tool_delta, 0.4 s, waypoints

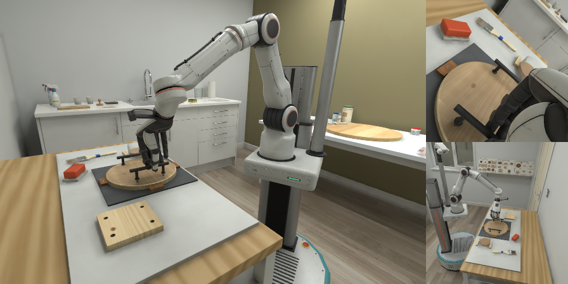R -209 307 736, 5 100 1, -65 2 76, 7, tips 21 49 177, 30 77 179, 6 77 178, -18 74 173, -39 73 155. Base. Camera 395, 1 29 96, 100 -2 0

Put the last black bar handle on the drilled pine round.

R500501509499501500493t499511497i499491497m500500500r500497499l500501500 B500500500
